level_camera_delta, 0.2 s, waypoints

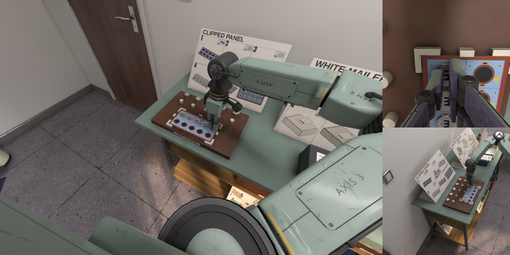R 91 461 405, 0 100 0, -50 0 -87, 6. Base. Camera 518, 0 77 64, 100 0 0

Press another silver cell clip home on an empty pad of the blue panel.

R500510499500500500502 B500500500
